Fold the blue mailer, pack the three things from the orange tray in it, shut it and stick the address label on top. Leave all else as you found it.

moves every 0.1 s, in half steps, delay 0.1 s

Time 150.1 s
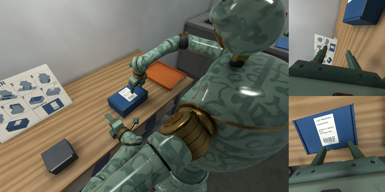C548 R494652403487598512566500575070e563584435 L457653344434526571520597483060e468605246

R546424538
R531452524
R512482510
hold
hold
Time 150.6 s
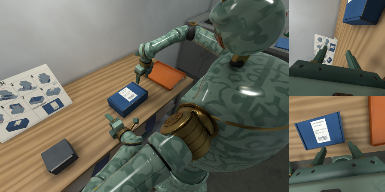C548 R501641409487598512566500575070e570577440 L457653344434526571520596483060e468605246

R471528496500500500460
R441556491
R424572487
R422572487
R424572487
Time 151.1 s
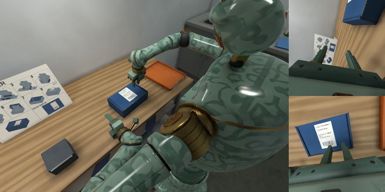C548 R487655406488599511566499575030e559587431 L457653344434526571520596483060e468605246

R431570490
R456558493
R483544497
R498536500
R502530500
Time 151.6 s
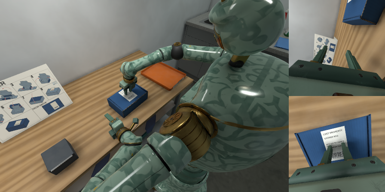C548 R477669405488599511566500575030e552598420 L457653344434526571520596483060e468605246

R500518500
R500502500500500500500
hold
hold
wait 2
R500478500
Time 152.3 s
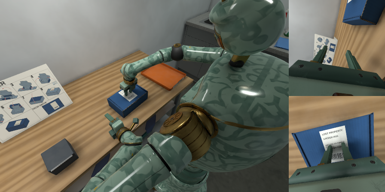C548 R477670405488599511566500575030e552598420 L457653344434526571520596483060e468605246

R507456503500500500540
R533444514
R562446526
R580446535
R583446536
